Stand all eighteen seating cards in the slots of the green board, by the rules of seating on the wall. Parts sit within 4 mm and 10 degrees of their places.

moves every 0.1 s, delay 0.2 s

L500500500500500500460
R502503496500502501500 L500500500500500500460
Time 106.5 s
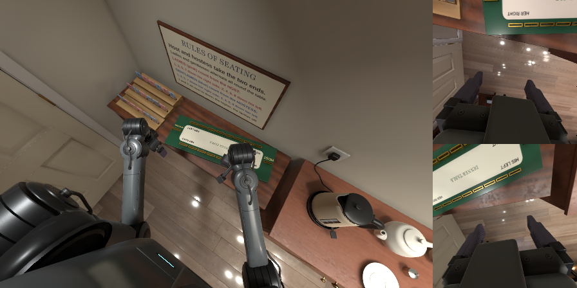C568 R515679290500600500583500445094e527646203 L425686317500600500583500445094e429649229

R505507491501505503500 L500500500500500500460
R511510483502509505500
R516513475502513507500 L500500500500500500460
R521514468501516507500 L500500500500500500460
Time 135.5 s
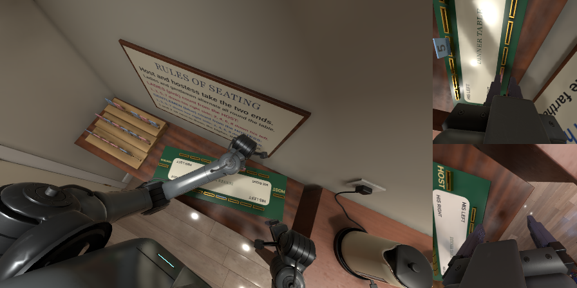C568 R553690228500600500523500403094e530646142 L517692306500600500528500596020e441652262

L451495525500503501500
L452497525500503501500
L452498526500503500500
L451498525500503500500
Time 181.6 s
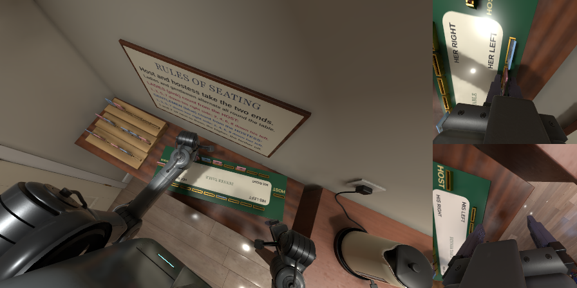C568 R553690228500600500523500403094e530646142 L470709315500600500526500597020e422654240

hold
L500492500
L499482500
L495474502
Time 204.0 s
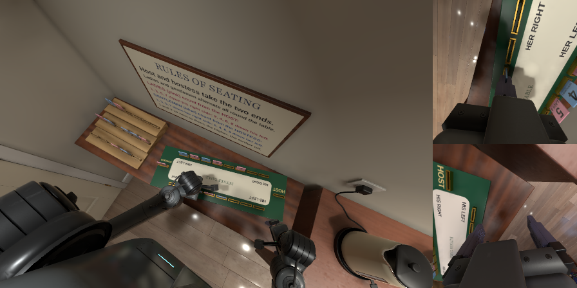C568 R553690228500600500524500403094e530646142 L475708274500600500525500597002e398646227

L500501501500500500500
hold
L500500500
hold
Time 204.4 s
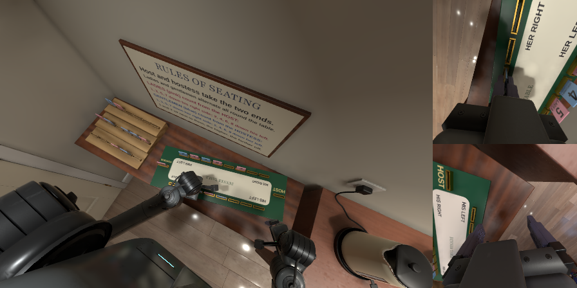C568 R553690228500600500523500403094e530646142 L475709274500600500525500597020e398646227

hold
hold
hold
hold
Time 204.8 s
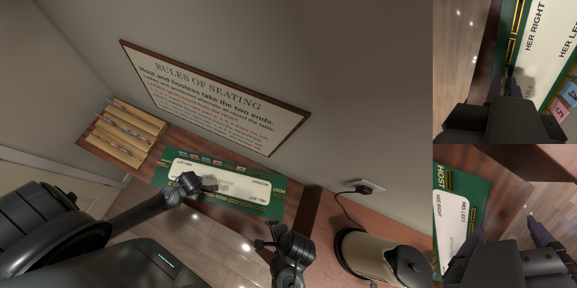C568 R553690228500600500523500403094e530646142 L475709274500600500525500597020e397646227

hold
hold
L500491500
L499482501
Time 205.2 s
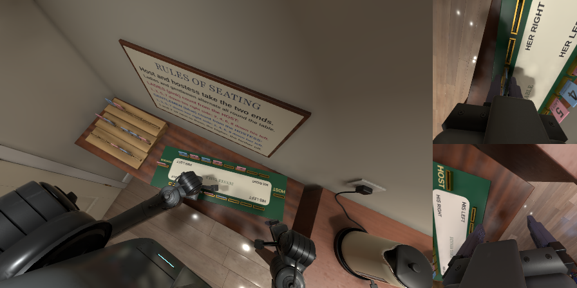C568 R553690228500600500523500403094e530646142 L475709274500600500525500597020e397646227

L496472504e499499497
L492466508
L482468518500501500500
L471473528500502500500
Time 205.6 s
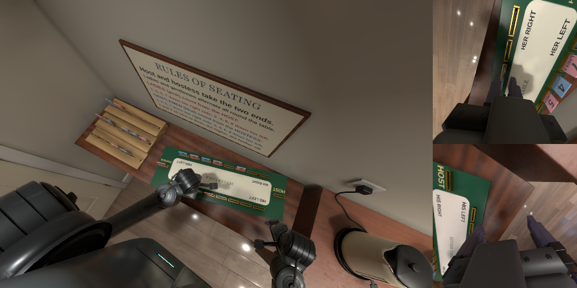C568 R553690228500600500524500403094e530646142 L473697276500600500525500597020e397645226

L465480533500502501500
L463486535500502501500
L463490537500502500500
L462493537500502500500
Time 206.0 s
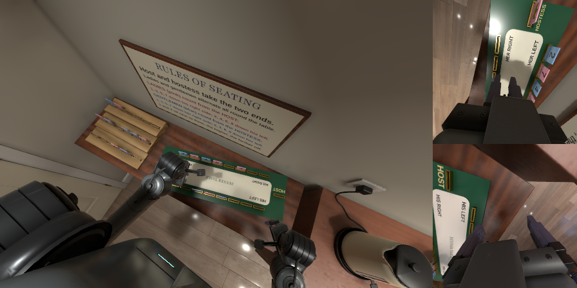C568 R553690228500600500523500403094e530646142 L458687289500600500528500596020e404646219

L461495537500502501500
L461496538500502501500
L461497539501502501500
L462498538501502501500
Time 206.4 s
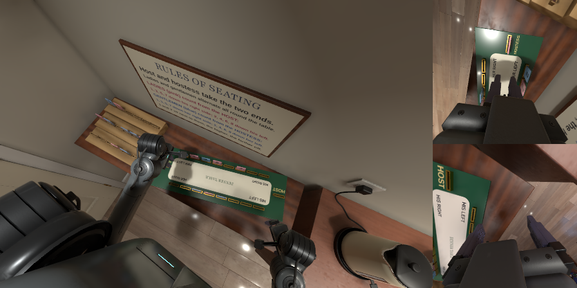C568 R553690228500600500524500403094e530646142 L441685305501600499531500595020e415650222

L461498538500503501500
L461498539
L461498539500502500500
L461499538
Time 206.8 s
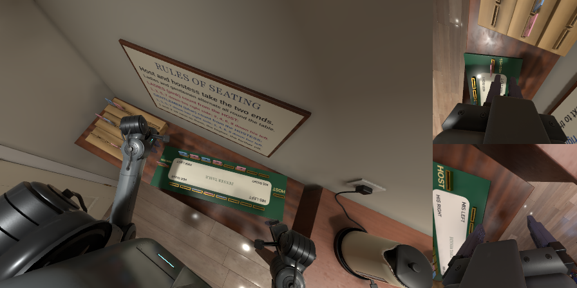C568 R553690228500600500524500403094e530646142 L425684322500600500534500594020e421653235

L461499538501502501500
L461498538501502501500
L462498537500502501500
L462498537500502500500
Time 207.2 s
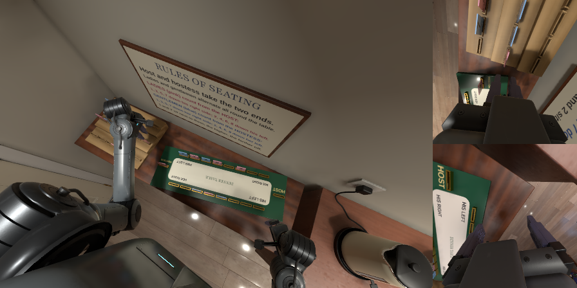C568 R553690228500600500523500403094e530646142 L407683338500600500537500593020e421654253

L462498538501502500500
L462498538501502501500
L461498537500502501500
L461498537500502501500
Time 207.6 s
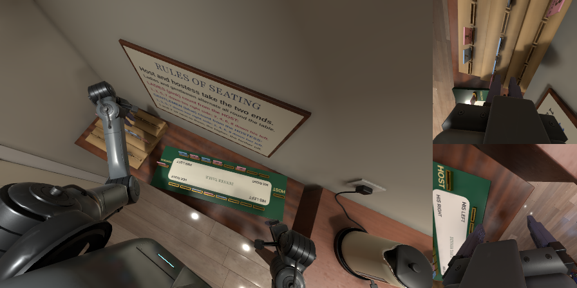C568 R553690228500600500523500403094e530646142 L391683355501600500539500592020e417649271

L462498537501502501500
L462498537501502500500
L461498537500502500500
L461497538500502501500
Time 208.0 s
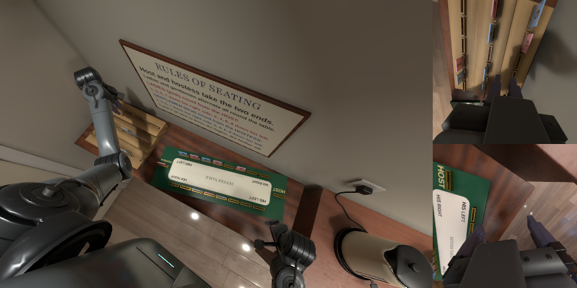C568 R553690228500600500524500403094e530646142 L374682371501600500542500591020e409639289

L464498536501502501500
L468498532501502501500
L476499523
L483499515
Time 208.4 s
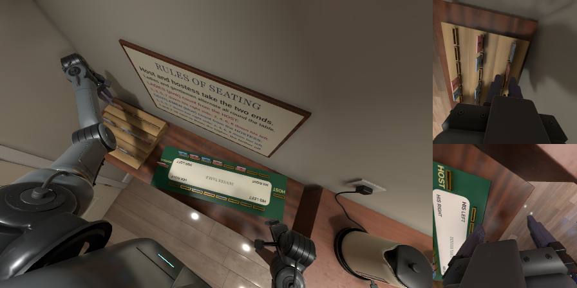C568 R553690228500600500524500403094e530646142 L358681386501600499545500589020e400620306

L492500507
hold
hold
L500501500500501500500
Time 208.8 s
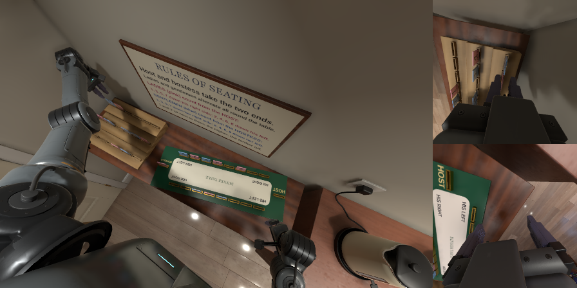C568 R553690228500600500523500403094e530646142 L353681390500600500545500589020e396611311

hold
R500502500 L500502500
R500508500e500508500 L500508500e500510499
R500514500e500515500 L500514500e500517499
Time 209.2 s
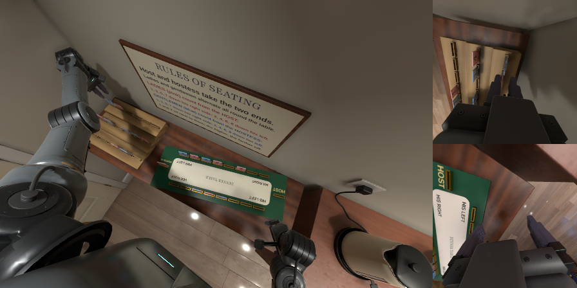C568 R553691228500600500524500403094e530646142 L353681390500600500546500589020e396611312

R500514500e501516500 L500514500e500516499
R500507500e500508500 L500507501e500509500
hold
hold
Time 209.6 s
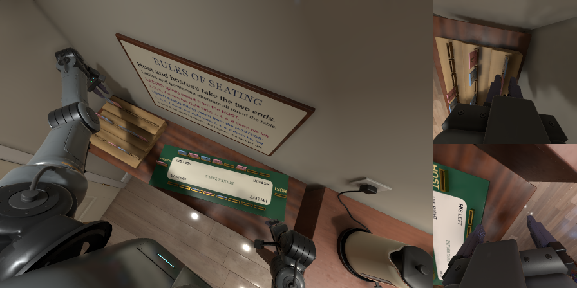C568 R560691227500600500524500403094e538647141 L359681387500600500545500589020e402611309

hold
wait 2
R500504500e500503500 L500504500e500504500
R500511500e500511500 L500511500e500511500
R500518500e500518500 L500518500e500519500
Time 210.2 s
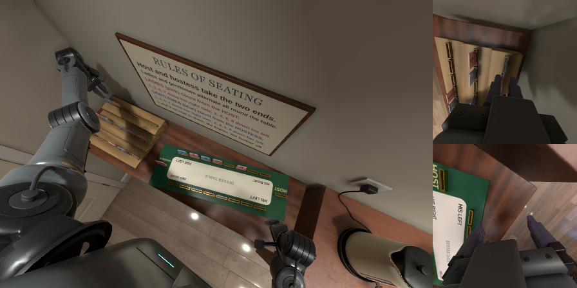C568 R560690227500600500524500403094e538647141 L359681387500600500545500589020e402611309

R500522500e500521500 L499522500e500521500
R500521500e501521500 L499522500e500522500
R500516500e501518500 L500516500e500520499
R500508500e501510500 L500508500e500511499
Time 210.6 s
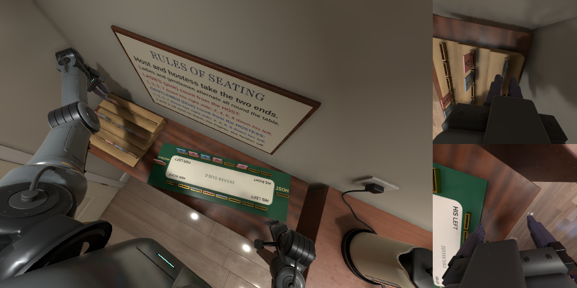C568 R557690226500600500523500403094e534647140 L358680389500600500546500589020e400611310

Le500502500
hold
hold
hold
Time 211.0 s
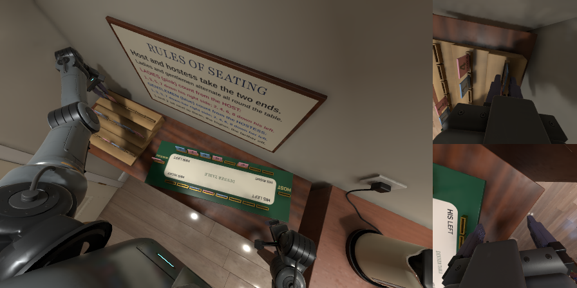C569 R556687226500600500523500403094e533643140 L357678389500600500546500589020e399608310

hold
L500501499500499500480
hold
hold
hold
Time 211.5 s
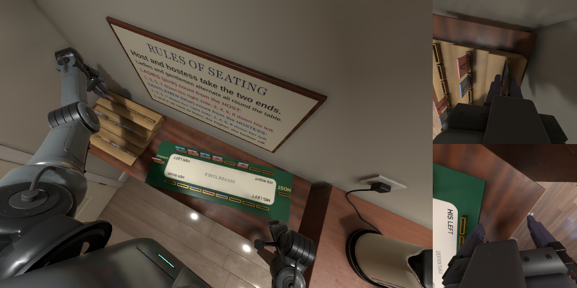C569 R556687226500600500523500403094e533643140 L357678389500600500546500589020e399608310

hold
hold
hold
hold
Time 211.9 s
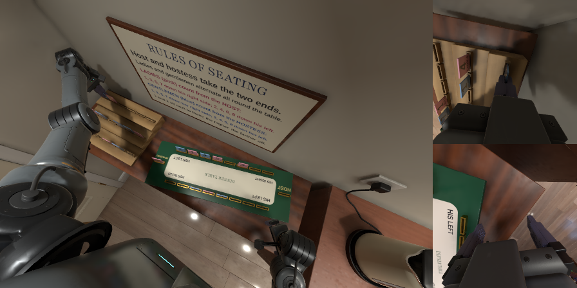C569 R556687226500600500523500403094e533643140 L357678388500600500546500589002e399608310

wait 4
R500498500 L501498499
R500492500e500491500 L501492499e501494499
R501483500e499482500 L500484500e500483500
R501477501e500479500 L500477500e500479500
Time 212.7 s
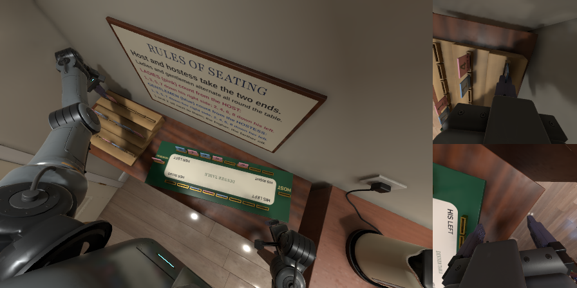C569 R556686226500600500523500403094e533642140 L357677388500600500546500589002e400608309

R500476500e501480500 L500476500e500482499
R500478500e501480500 L500479500e500482499
R500480500e500480500 L500480500e500481500
R500482500e500480500 L500481500e501480500
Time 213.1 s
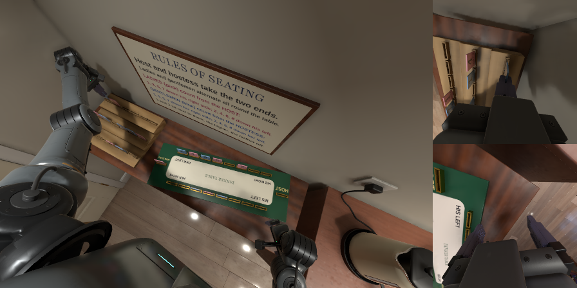C568 R557683226500600500523500403094e534640140 L358674388500600500546500589002e400606309

R500487500e498480499 L500486500e500478501
Re498487499 Le500486501
R499499500 L500499500
L500500500
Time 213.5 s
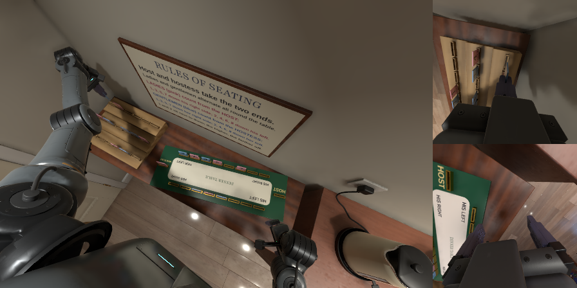C568 R553688228500600500523500403094e530644142 L354679389500600500545500589002e396609311

hold
hold
L507498496
L516497492
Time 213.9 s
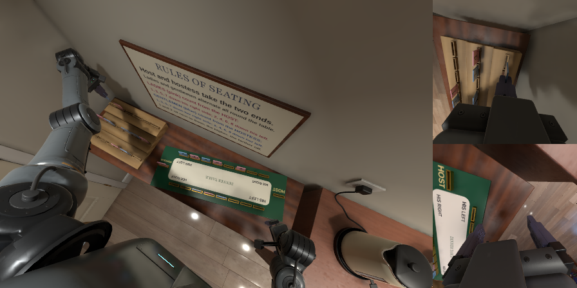C568 R553690228500600500524500403094e530646142 L353681390500600500545500589002e396612311

L529500484500499500500
R501500499 L539500479
L545501475500498499500
L548501474
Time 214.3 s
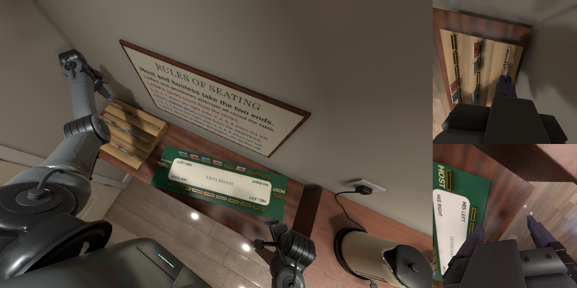C568 R553690229500600500524500403094e531646142 L363680385500600500545500590002e404628302

L548502474499498500500
L548502475499498500500
L548502475
L549503475500498500500
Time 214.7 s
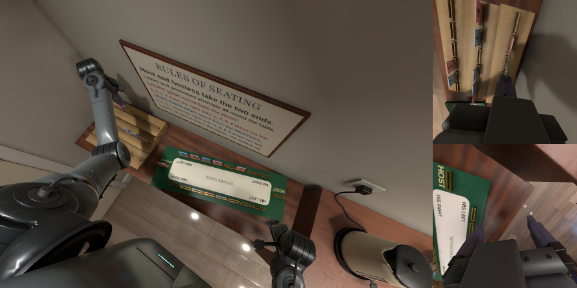C568 R553690228500600500523500403094e530646142 L383681374500600501542500591002e414641288

L549503474
L548503474499498499500
L548503475499498499500
L548503475500498500500
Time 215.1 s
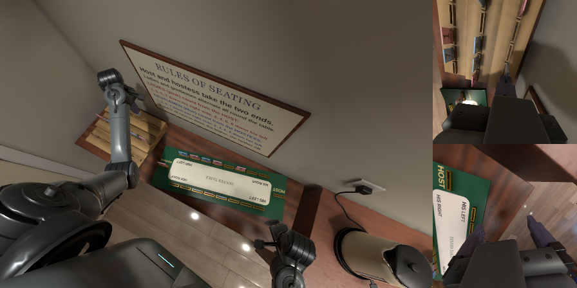C568 R553690228500600500523500403094e530646142 L404682362500600501540499592002e419649274

L548503475500498500500
R500500500 L548503475
L548502475500499499500
L547502475500498499500e506504481
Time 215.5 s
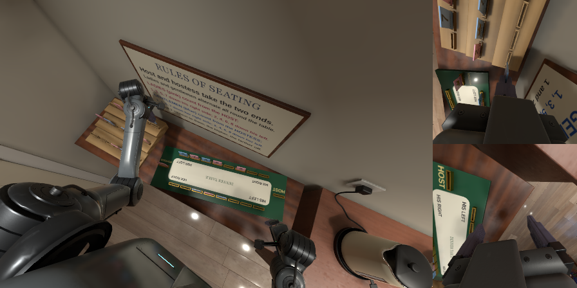C568 R553690228500600500523500403094e530646142 L426683351500600501537500593002e421652264

L547503474
L547503475499498500500
L547502475
L547502475500498499500
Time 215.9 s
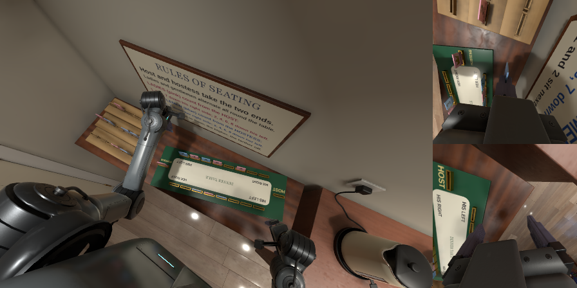C568 R553690228500600500524500403094e530646142 L447684340500600501535499594002e422653257

L548503475500498499500
L548503475500498500500
L547502476500498500500
L547502475500498499500
